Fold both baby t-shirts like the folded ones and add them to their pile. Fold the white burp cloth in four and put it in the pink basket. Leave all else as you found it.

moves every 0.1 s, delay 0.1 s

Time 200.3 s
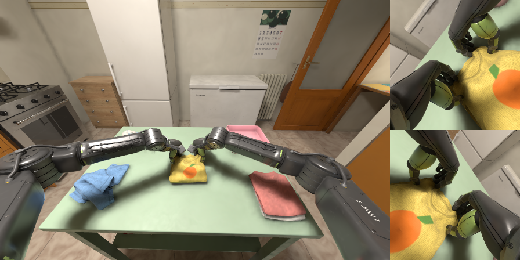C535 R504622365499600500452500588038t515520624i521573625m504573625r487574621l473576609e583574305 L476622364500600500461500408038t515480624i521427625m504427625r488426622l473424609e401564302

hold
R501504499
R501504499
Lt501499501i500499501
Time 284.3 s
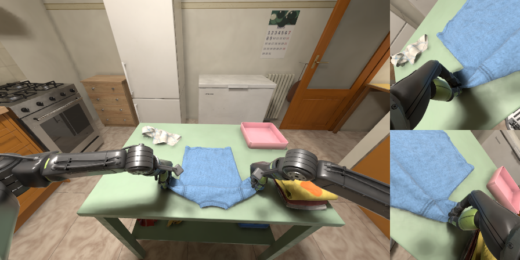C535 R559619324504599483480517596000t517540625i523551626m508552626r488547621l472549609e626571264 L470618328495598483476482405000t516463625i522449626m507450626r487453622l472451609e391562295

R499497499t498485499i499517500m498515499r499526502l499520501 L499497499t498513499i499483500m499479501r500478500l499478500
R499496499t499480500i498519499m499514499r500519500l501519499 L500496500t498517500i496482500m499481500l501483500
Rt499479501i498519499m499516500r501511499l502512499 L500496500t499520501i498481499m499485500l501491499
R500497499t500491500i499508499m499508500l501506499 L499497499t500509500i498492499m499495499r500494499l502495499
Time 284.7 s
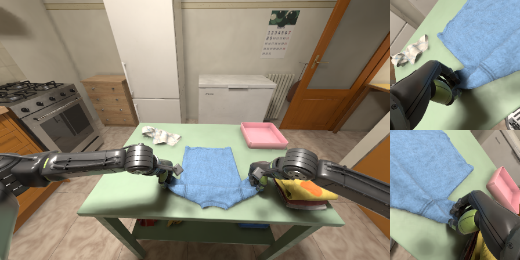C535 R559618325504599483479517596019t515530624i522565626m505564625r487569623l471568610e625571265 L470618328495598483476482405020t515470624i523436626m505433626r487434622l471431610e391562295

R500497499t500498500i500501500 L499497499t500502500i499497500m500499500
R500497499t500501500l500501500 L499497499
R500497499 L499497499l500499500
R500497499 L499497499i500501500
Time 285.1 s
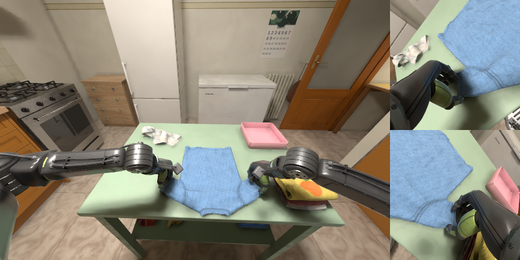C535 R559617325504599483479517596036t515522624i521572625m504572625r488572622l472574609e626571265 L470617328495598483476482405035t515478624i521428625m504428625r487428621l473426609e391561295

R499497499 L499497499
R499497499 L499497499
R499497499
R500497500 L499498499
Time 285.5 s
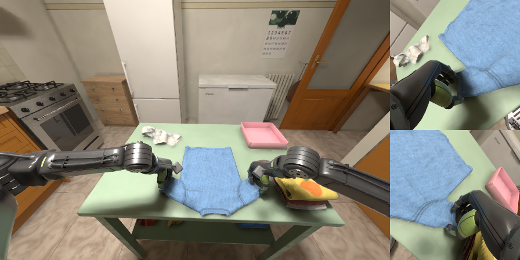C535 R559616325504599483480517596035t515522624i521571625m504572625r488572622l472574609e626571265 L469616328495598483476482405034t515478624i521429625m504428625r487428621l473426609e390561295

L499498499
R500498499
hold
hold
R499490499500498500500 L498491499501501499500
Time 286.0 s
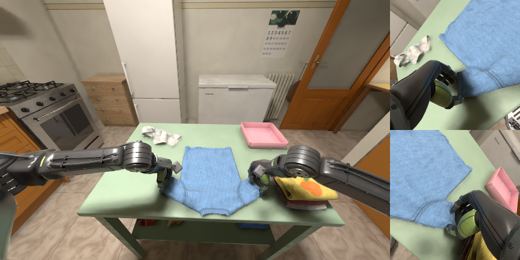C535 R559616325504599483479517596035t515522624i521571625m504572625r488572622l472574609e626570265 L469615328495598483476482405034t515478624i521429625m504428625r487428621l473426609e390561295

R499480499501496500500e502491500 L497482499502504499500
R499471499503492501500e504486497 L494477499504508499500
R498469499504489502500 L492477498504512498500
R497472500505487503500 L490482497503515498500e483491482
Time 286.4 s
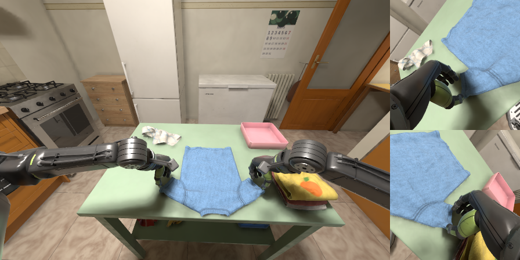C535 R559609325504599485473515595035t515522624i521571625m504572625r488572622l472574609e626567264 L468610328496599486470485406034t515478624i521429625m504428625r487428621l473426609e388558292

R495476503505485503500 L489487497502516498500
R494480506504485503500 L487491496502516498500
R492482508504485504500 L486493495502516498500
R489483510504485504500 L486494493502517498500
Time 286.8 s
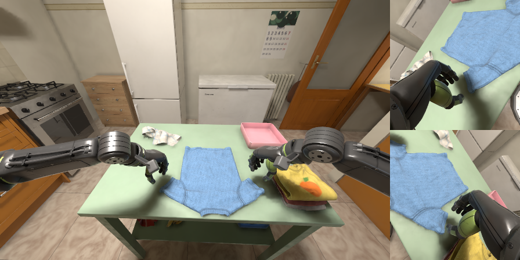C535 R557599327502600493453507588035t515522624i521571625m504572625r488572622l472574609e627564263 L463604327496599491449490415034t515478624i521429625m504428625r487428621l473426609e381556284

R488484512504485503500 L485494492502517498500
R486487515504485503500 L483495492502516498500
R485488517505485504500 L482496491502516498500
R483490519504485504500 L481497490501517498500
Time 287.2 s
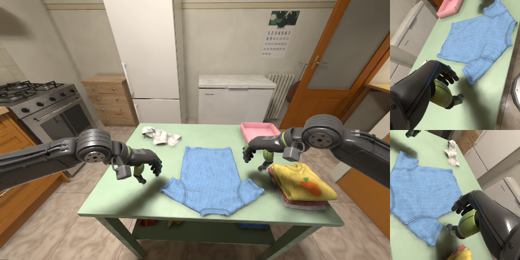C535 R552592332498600499434499575035t515522624i521571625m504572625r488572622l472574609e625565268 L457602324497600495429494429034t515478624i521429625m504428625r487428621l473426609e374556274

R482491520504485503500 L480497489502517499500
R480493522505485503500 L478497488502517499500
R479495523505486503500 L478498487502516498500
R482497520503488503500 L482499489501513498500
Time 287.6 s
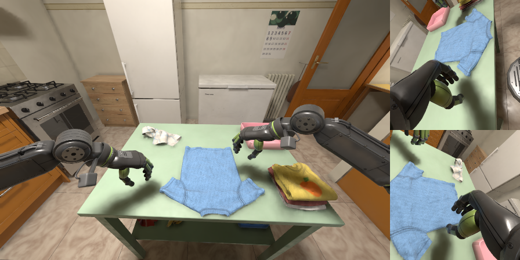C535 R544589342492600504419491558035t515522624i521571625m504572625r488572622l472574609e620567277 L449601320498600498414498449034t515478624i521429625m504428625r487428621l473426609e369556263

R487498515502491502500 L487499492501510499500
R494499508502496501500 L493499495501506500500
hold
hold
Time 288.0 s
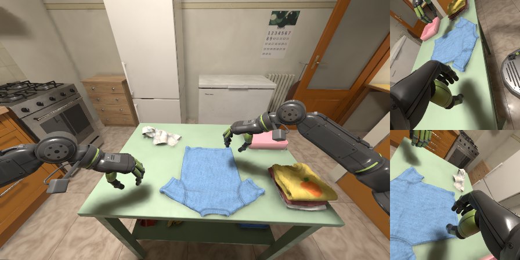C535 R538588349488599506412487547035t515522624i521571625m504572625r488572622l472574609e614569284 L443601317500600500407501462034t515478624i521429625m504428625r487428621l473426609e368556256

hold
hold
hold
hold
R501499499
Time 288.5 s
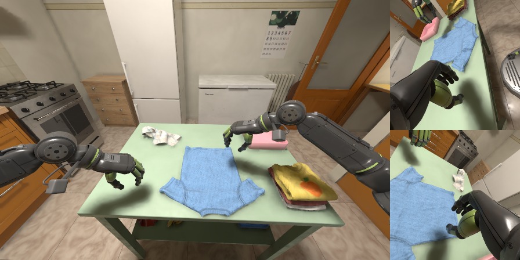C535 R538588349488599506413487547035t515522624i521571625m504572625r488572622l472574609e614569284 L443601317500600500407500463034t515478624i521429625m504428625r487428621l473426609e368556256

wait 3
B502496500
B509486500
B518473500
B525464500
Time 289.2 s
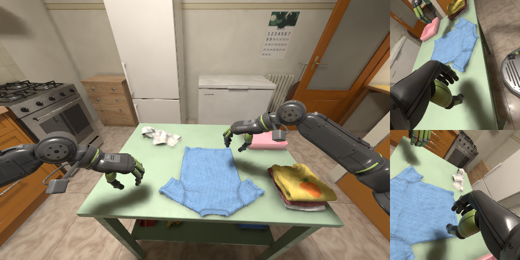C535 R539588349489599507413487547035t515522624i521571625m504572625r488572622l472574609e616569285 L443601317501600501407501462034t515478624i521429625m504428625r487428621l473426609e369557257

B526463499
B521469499
B512482500
hold
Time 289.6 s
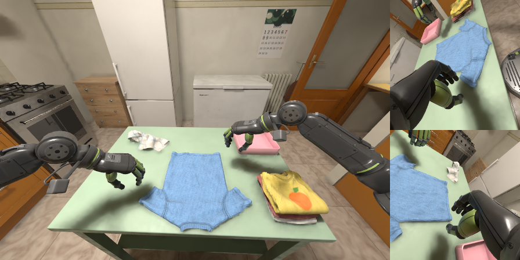C536 R538589348488599506413486547035t515522624i521571625m504572625r488572622l472574609e612569283 L442601316499600500407500463034t515478624i521429625m504428625r487428621l473426609e366556255

hold
hold
L502499501
hold
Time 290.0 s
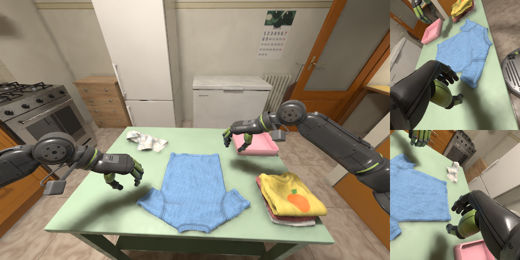C535 R538588348489599507413487547035t515522624i521571625m504572625r488572622l472574609e615569285 L443601316501600501407501462034t515478624i521429625m504428625r487428621l473426609e368556256

hold
hold
hold
hold
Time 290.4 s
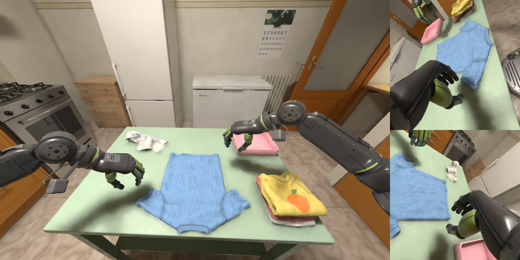C535 R538589349488599506413487547035t515522624i521571625m504572625r488572622l472574609e614569284 L443601317500600500407500462034t515478624i521429625m504428625r487428621l473426609e367556256

hold
R492499502500499500500 L501499499
R482500504500498500500 L502499498500501500500
R470500506500497499500 L503500497500503500500
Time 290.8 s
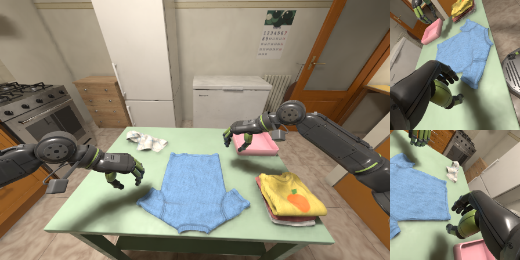C535 R537588349488599506412487546035t515522624i521571625m504572625r488572622l472574609e613569285 L443601317500600500407500462034t515478624i521429625m504428625r487428621l473426609e367556256

R462501508500496498500 L503500496500503500500
R458502509500495498500 L504500496500503500500
R459503509500495499500 L504500496500503500500
R460504509500494499500 L504500495500503500500
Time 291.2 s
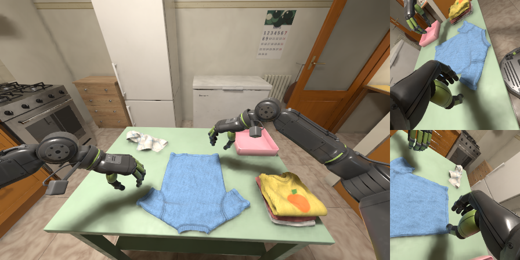C535 R522589353490599505410489541035t515522624i521571625m504572625r488572622l472574609e603569295 L444601315500600500406500466034t515478624i521429625m504428625r487428621l473426609e368557257

R460506510500494499500 L504501495500503500500
R460508510500495499500e466496519 L504501496500504500500
R460509510500494499500e464497517 L504502497500504500500
R462511510500494499500 L504503497500504500500
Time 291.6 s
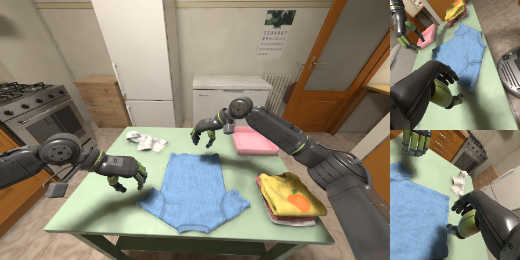C535 R504593357492600503406491534035t515522624i521571625m504572625r488572622l472574609e588569305 L446602314500600500404500471034t515478624i521429625m504428625r487428621l473426609e368557258

R463513510499494498500 L504504497500504500500
R464515511499494498500 L504504497500504500500
R464516511500493498500 L504505498500504500500
R465519511500493498500 L504507498500504500500
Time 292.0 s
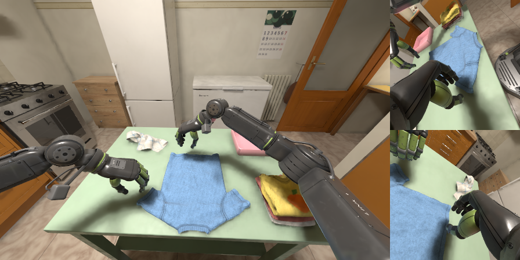C535 R488599362495600501403495525035t515522624i521571625m504572625r488572622l472574609e570569310 L447604313500600500403500477034t515478624i521429625m504428625r487428621l473426609e369557259

R467521512500493498500 L504509498500505500500
R472527510500494498500e456499500 L503517498500505500500
R478531508500496498500e462497498 L503525499500504500500
R485527506501498498500e470498497 L502524499501503500500
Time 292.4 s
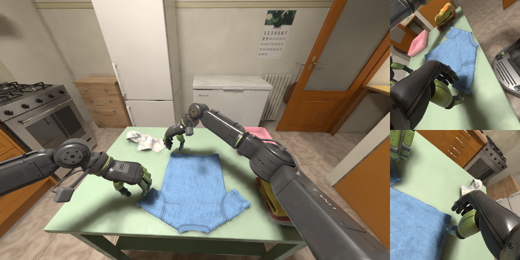C535 R473609366498600499401498514035t515522624i521571625m504572625r488572622l472574609e550569312 L448609312500600500401500484034t515478624i521429625m504428625r487428621l473426609e370559261

R491519504501499499500e478498497 L502518499501503500500
R497510502 L502510499
hold
R501499499
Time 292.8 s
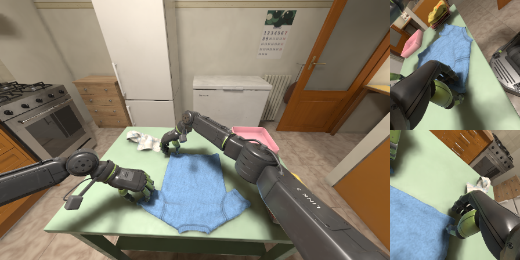C535 R469618369500600500401500512035t515522624i521571625m504572625r488572622l472574609e541568311 L449618312500600500401500488034t515478624i521429625m504428625r487428621l473426609e370561262

hold
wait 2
R502498499
hold
hold
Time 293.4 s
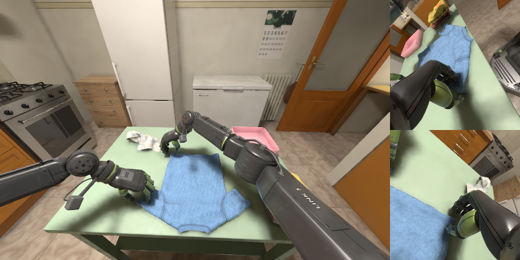C535 R469618369500600500401500512035t515522624i521571625m504572625r488572622l472574609e541568311 L449618313500600500401500488034t515478624i521429625m504428625r487428621l473426609e370561262

hold
R500501498 L501500499
R499504498 L501504498
R498507498 L501507498500500501500
R498508499 L501508498
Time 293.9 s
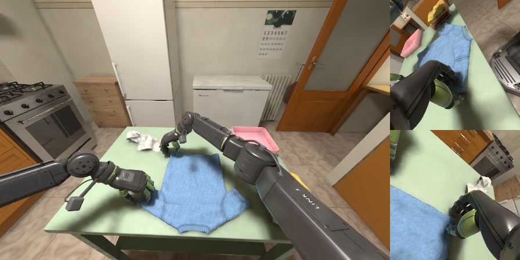C535 R468619369500600500401500512035t515522624i521571625m504572625r488572622l472574609e540569311 L449619312500600500401500488034t515478624i521429625m504428625r487428621l473426609e370561262

R499507499 L501506499
R500504498501500500500 L501504499
R501502498 L501501499500500500500
R502501499 L501500499
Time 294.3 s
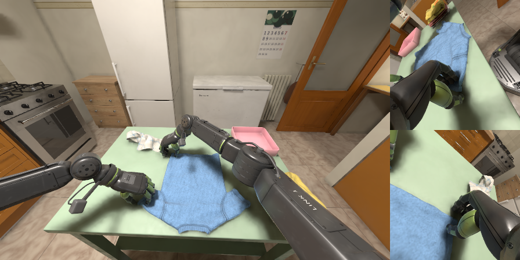C535 R468622369500600500401500512035t515522624i521571625m504572625r488572622l472574609e539570310 L449622312500600500401500488034t515478624i521429625m504428625r487428621l473426609e371562263

R501502499 L501500499
R500502498 L501501499
R501503499 L500502499
Rt500501500
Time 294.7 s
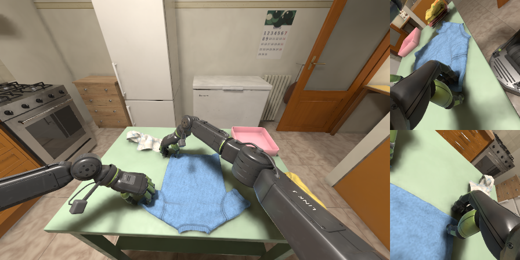C535 R468623369500600501401500512035t515522624i521571625m504572625r488572622l472574609e539571310 L449622312500600500401500488034t515478624i521429625m504429625r487428621l473426609e370562263

R501502499 Li500499500
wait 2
R501502499500500500500
Rt501501500
hold
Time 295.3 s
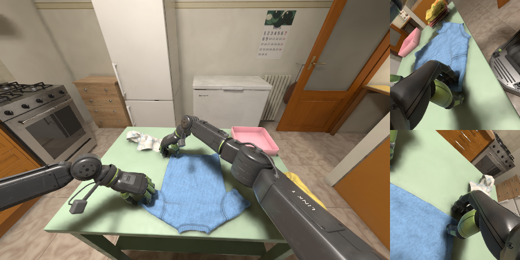C535 R467623369500600501401500512035t515522624i521571625m504572625r488572622l472574609e538570310 L449622313500600500401500488034t515478624i521429625m504429625r487428621l473426609e370562263

Rt501502500 Li500499501
Rt500505500i500495500m500496500r500495500l500495500 Lt500495500i500504500m500504500r500504500l500505500
hold
Ri500495500r500495500l500495500 Lt500495500i500505500m500505500r500504500l500505500
Rt500505500i500495500m500496500r500495500l500495500 Lt500496500i500505500m500504500r500504500l500505500
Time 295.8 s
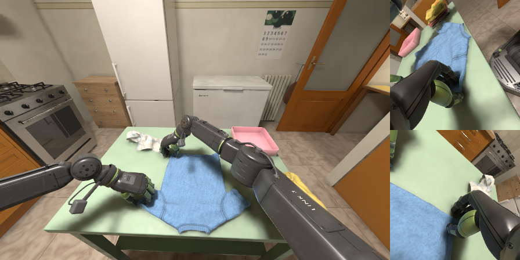C535 R467623369501600501401501512029t515524624i521567625m504568625r488568622l472570609e538570310 L449622313500600500401500488027t515474624i521432625m504432625r487431621l472430609e370562263

R501502499i500495500m500496500r500495500l500495500 Lt500496500m500504500r500504500l500505500
Rt501505500i500495500m500496500r500495500l500495500 Lt500496500i500505500m500504500r500504500l500505500
Rt501505500i500495500m500496500r500495500l500495500 Lt500496500i500505500m500504500r500504500l500505500
Rt501506500i500495500m500496501r500495500l500495500 Lt500496500i500505500m500504500r500504500l500505500
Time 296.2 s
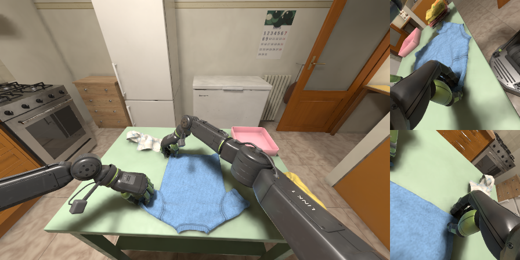C535 R467623369501600501401501512021t514527625i521561625m504564625r488562622l472564609e538570310 L449622313500600500401500488018t515470624i521436625m504437625r487436621l472436609e370562263

Rt500506500i500495500m500496501r500495500l501495500 L500502499t500496500i500506500m500504500r500504500l500505500
Rt500506500i500495500m500495500r500495500l501495500 Lt499496500i500506500m500504500r500504500l500505500
R501502499t500507500i500495500m500494500r500495500l500495500 Lt499496500i500506500m500504500r500504500l500505500
Rt501507500i500494500m500494500r500495500l500495500 Lt500496500i500506500m500505500r500504500l500505500
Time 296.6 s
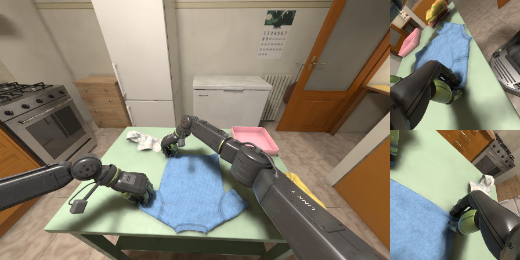C535 R467623369501600501401500512011t514531625i521556626m504559625r488556622l473558609e538570310 L449622313500600500401500488008t515465624i521442626m504441625r487441621l472442609e370562263

Rt501507500i500494500m500495500r500495500l500495500 L499501499t500495500i500506500m500505500r500505500l500505500
Rt501508500i500494499m500494500r500495500l500495500 Lt500495500i500507499m500505500r500505500l500505500
Rt501508499i500495498m500494499r500495500l500495500 Lt500495500i500507498m500505500r500505500l501505500
Rt501504499m500494500 L500502499t500493500i500507498m500505500r500505500
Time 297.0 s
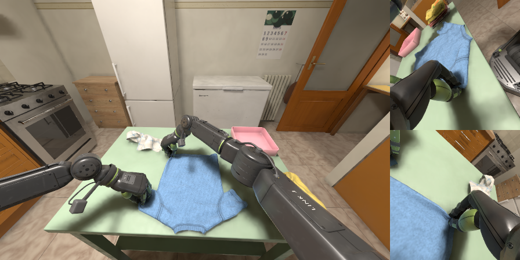C535 R467622369500600501401500512000t514536626i521550626m504552626r487550622l472551609e538570310 L449622313500600500401500488000t515462625i521447626m504447625r487446621l472449609e370562263

R501502499t501513496i500494498m500498498 Lt500492499i499503499m500505500r500505500
Rt503529488i498486494m500494496 Lt501490497i499505498m500502499r500505500
Rt506542478i497478489m501491493 Lt503473488i498515494m500507496
Rt507544475i498476488m501489494 Lt506459478i497522490m501511494
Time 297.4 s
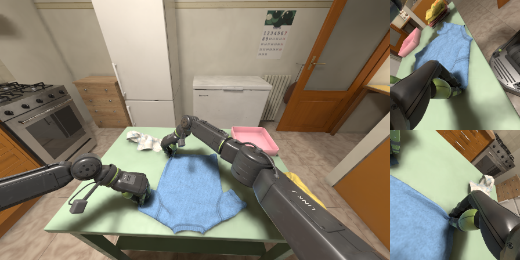C535 R467623369500600501401500512000t513538625i519550625m504550625r488547622l472549609e538570310 L449622313500600500401500488000t514462626i521449626m504449626r487452622l473451609e370562263

Ri500475487 Lt507454474i496524488m501512494
R502502499i498475487
Rt507541476 L500501499
Lm503512494
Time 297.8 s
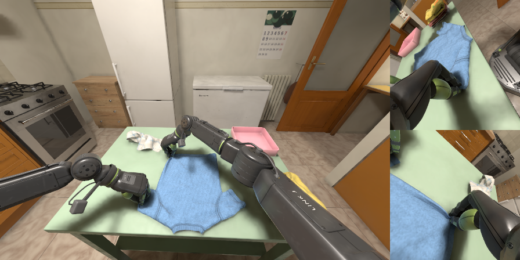C535 R467623369500600501401500512000t514542624i521551626m503550625r488547622l472549609e538571310 L449622312500600500401500488000t514459625i522450626m502451625r487453622l473451609e370562263

Lt507455475i496525487
R501502499
R501503499
hold
hold
hold
R502502499
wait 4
R502501499500500501500 L501497499500500501500
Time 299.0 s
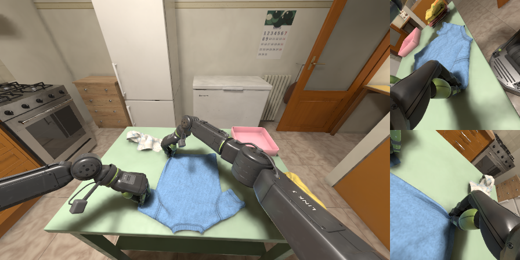C535 R468623369500600501401500512000t514543624i522552626m503550625r488547622l472549609e539571310 L449622313500600500401500488000t514458625i522449626m502450625r487454621l473451609e370562263

R502499499500500503500 L503491499500500502500
R504496499500500506500e512503503 L506483500499500504500
R505494499501499508500e518503502 L509478499499501505500
R507493499501499508500e518502502 L513477498500501504500
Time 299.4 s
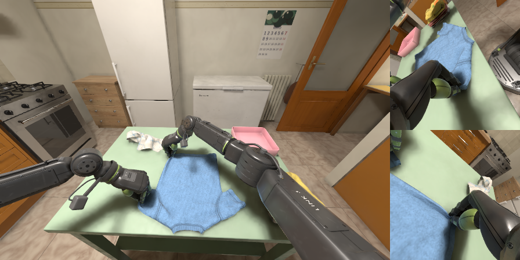C535 R468622369494600501401494512000t514543624i522552626m503550625r488547622l472549609e542572310 L450618312496600499401496488000t514458625i522448626m502450626r487454621l473451609e371562265

R507493498500500507500e516501502 L515479498500501504500
R507493498500500507500e516502501 L517482499500500504500
R507493498501499507500e516504500 L519484499500500504500
R508494499501499507500e515505499 L521485499499501504500
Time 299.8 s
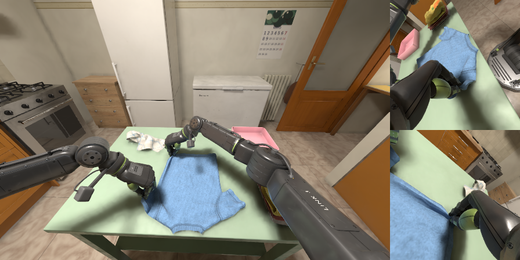C535 R470620369484599501402484511000t514543624i522551626m503550625r488547622l472549609e550572311 L456610312490600499401490489000t514458625i522448626m502450626r487454621l473451609e374560271

R509495499501500506500 L523487499499501504500
R509495499500500506500 L524489499500500504500
R509496498500499507500 L524491498500500503500
R509496498500499507500 L524492498500501503500
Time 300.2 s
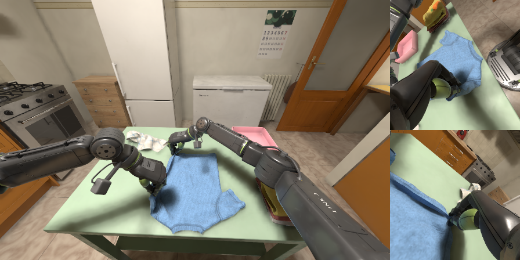C535 R473618369475597502404475510000t514543624i522551626m503550625r488547622l472549609e557575311 L465605312484599498402484490000t514458625i522448626m502450626r487454621l473451609e380558282

R509496499501500506500 L524495498500501503500
R509497499501500506500 L525497498500500503500
R510498499501500506500 L525499498500500504500
R509499498500499506500 L525500498500500504500
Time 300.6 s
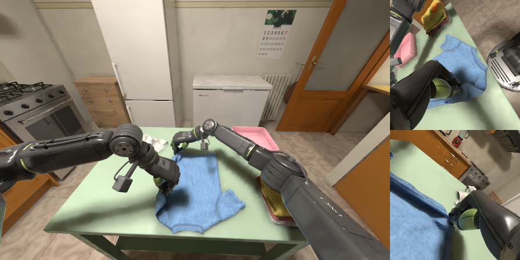C535 R476617369466594503407466510000t514543624i522551626m503550625r488547622l472549609e562578309 L475603311480598498403480490000t514458625i522448626m502450626r487454621l473451609e388556292

R510499499500499506500 L526501499500501503500e525495521
R509500498500499506500 L525504499500501503500e527496520
R509500498501500506500 L524506498500500504500e527499519
R508501498501500507500 L523509498500500504500e527502517
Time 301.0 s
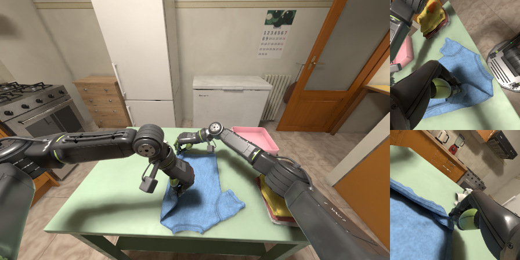C535 R479617368458591503410458508000t513543624i522551626m503550625r488547622l472549609e566582307 L486605311475597498404474492000t514458625i522448626m502450626r487454621l473451609e399555302

R508501499501499507500 L522511498500501504500e525501515
R507503499500499507500 L520514498500501504500
R507503499501499507500 L517516498500500504500
R506505498501499508500 L514519498500500504500
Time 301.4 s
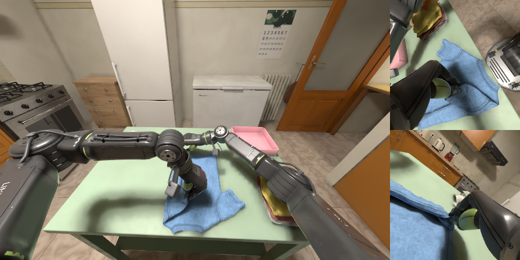C535 R482618368448585503415448507000t513543624i522551626m503550625r488547622l472549609e568587305 L494610311468595498405468493000t514458625i522448626m502450626r487454621l473451609e411555308

R505505499501500508500 L511520499500501504500
R502505499500500506500 L506517499500501503500
R501503499500500505500 L503512499500501502500
L501506499500500501500
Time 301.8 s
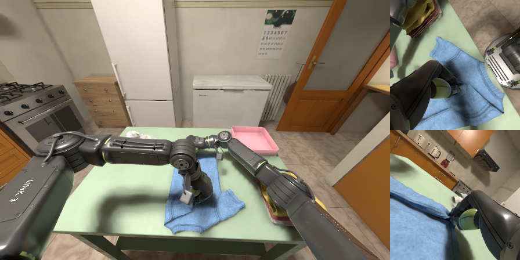C535 R483620368440580504421440506000t513543624i522551626m503550625r488547622l472549609e568592303 L498618311463593497407463493000t514458625i522448626m502450626r487454621l473451609e418559311

hold
hold
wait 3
R499499498
hold
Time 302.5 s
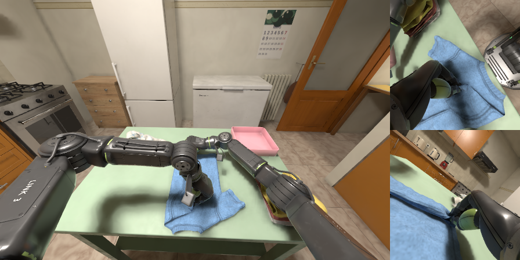C535 R483620368439579504421438506000t513543624i522551626m503550625r488547622l472549609e568593302 L498619311463593497408463493000t514458625i522448626m502450626r487454621l473451609e419560312

hold
hold
R502499499t506535480i497478489m502491495r500502500l500502500 L502499499t506462479i497523489m502510494r500497500l499498500
R504498499t504514492i499494496m501503498r499511501l498509501 L504499499t503483492i498506497m502498498r499488501l497491501
R505497499t502488500i499513500m501512499r499523502l499520501 L506498499t502511499i499488500m501484501r500480501l498481501
